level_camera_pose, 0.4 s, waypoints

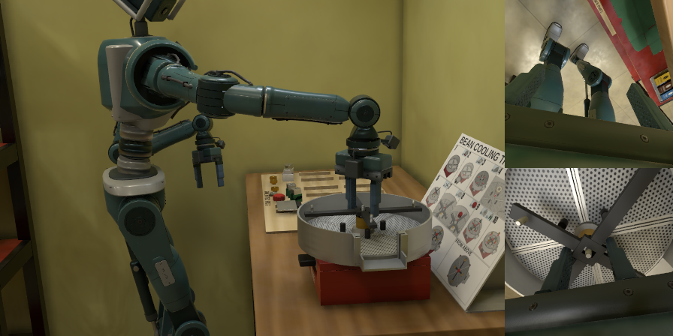R 216 383 1148, -1 100 0, 73 0 -68, 45. L -170 512 1877, 7 97 -23, 66 -21 -72, 110. Base. Camera 549, -1 24 97, 100 5 0
R554596537499600500573500432045 L457628719507597477566479428110 B500500500

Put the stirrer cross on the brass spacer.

R554598537499600499573500432033 L457628719507597477566478428110
